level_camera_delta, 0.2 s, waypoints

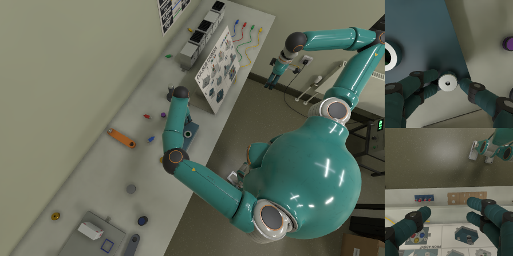R 405 728 564, 0 100 -1, -43 -1 -90, 49, tips 0 -34 145, 12 33 147, -12 32 147. L -38 879 425, 0 100 0, -63 0 78, 30, tips 0 24 145, 12 -23 147, -12 -23 147. Base. Camera 969, 2 92 39, 100 -2 0

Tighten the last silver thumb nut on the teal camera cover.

R500500500500500500501t500500500i500500499m500500500 L500500499500441500500t500499500i500500500m500500500 B500500500
